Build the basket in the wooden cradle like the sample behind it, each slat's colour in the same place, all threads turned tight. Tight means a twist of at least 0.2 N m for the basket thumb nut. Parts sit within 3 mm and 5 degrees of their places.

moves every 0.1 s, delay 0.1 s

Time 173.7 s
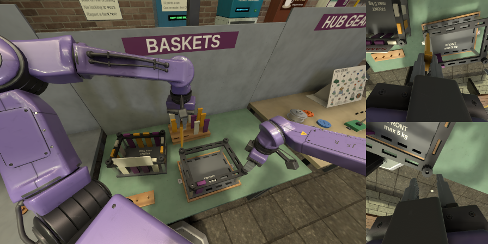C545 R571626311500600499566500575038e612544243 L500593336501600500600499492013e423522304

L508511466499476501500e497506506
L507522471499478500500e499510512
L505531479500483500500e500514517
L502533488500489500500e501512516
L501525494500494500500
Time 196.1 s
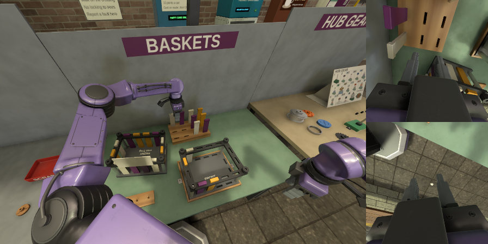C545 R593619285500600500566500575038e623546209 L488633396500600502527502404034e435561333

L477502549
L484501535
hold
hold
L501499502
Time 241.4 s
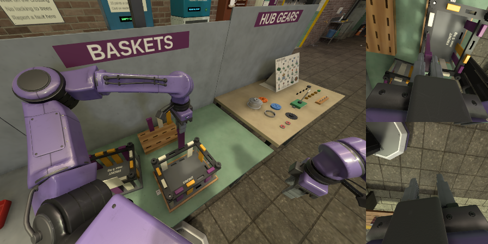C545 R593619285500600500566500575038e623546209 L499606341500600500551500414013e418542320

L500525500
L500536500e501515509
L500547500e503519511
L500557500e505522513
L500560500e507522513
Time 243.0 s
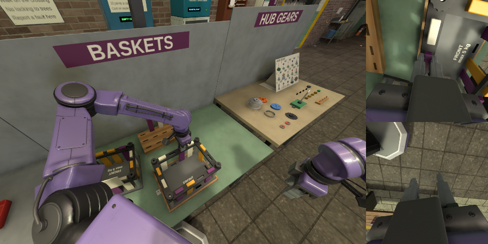C545 R593619285500600500566500575038e623546209 L499642341500600500551500414013e422555328

hold
hold
hold
L500492502500500500504
L498479506
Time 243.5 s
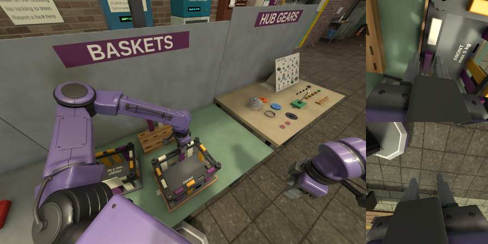C545 R593619285500600500566500575038e623546209 L499642341500600500551500414034e422555328

L495469517
L489467533501500499500
L484475548e487503495
L480486560502500498500
L477496566
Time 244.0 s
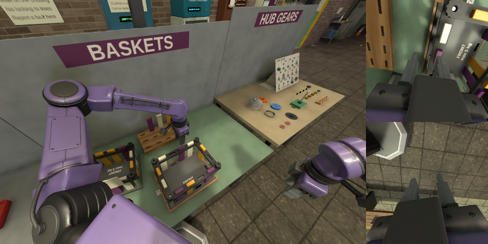C545 R593619285500600500566500575038e623546209 L495631353501600501551500414034e418554326

L476501568502500499500
L476503568503500499500
L477504568503500498500
L477504568503500498500e513514510
L477503568503500498500e518515512
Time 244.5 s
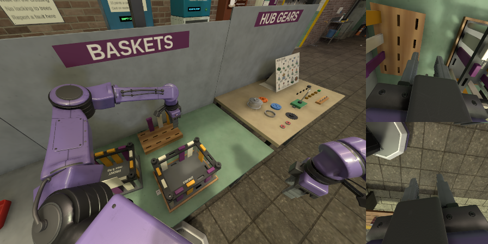C545 R593619285500600500566500575038e623546209 L486631380504600503551501414034e420558328

L477504568e524517513
L477504568503500499500
L479504563503500499500
L482503554
L488502539
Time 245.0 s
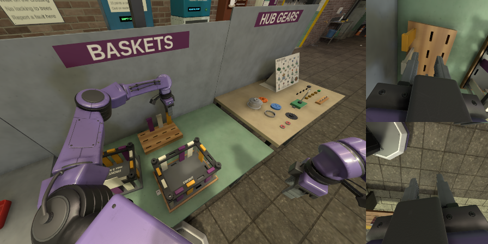C545 R593619285500600500566500575038e623546209 L476633408506600506551502414034e433566333

L493501522
hold
L500500502
hold
hold
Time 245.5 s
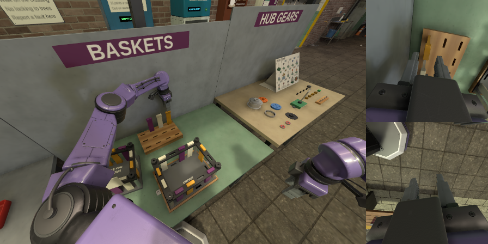C545 R593619285500600500566500575038e623546209 L474633415506600507551503414034e438568335

L501511501
L501521502
L501527502
L501526502
L501517502
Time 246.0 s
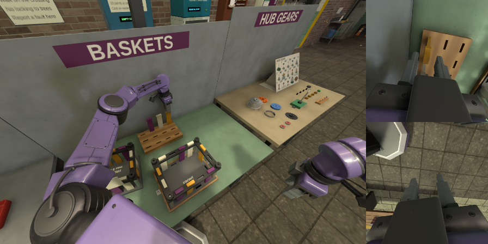C545 R593619285500600500566500575038e623546209 L474639416506600507551503414034e440572335

hold
L500502500
hold
L500500499500500500466
L500500500
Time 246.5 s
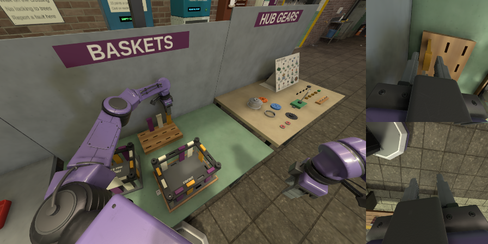C545 R593619285500600500566500575038e623546209 L475643416506600507551503414034e441573335

hold
hold
L500498500
L500486500
L500471500
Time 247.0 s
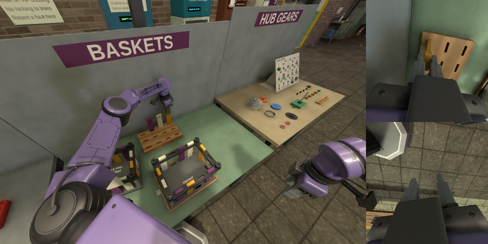C545 R593619285500600500566500575038e623546209 L475643416506600507551503414013e441573335

L500453500
L501442497e493477496
L504438489
L509439478
L515447464500500500500
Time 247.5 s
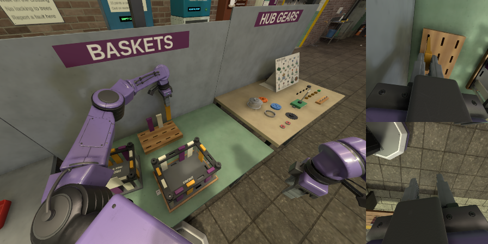C545 R593619285500600500566500575038e623546209 L475622414506600507551503414013e438565334

L519456452
L523467443500500500500
L525476438e469480483
L526483435e473485485
L527487434e478488486
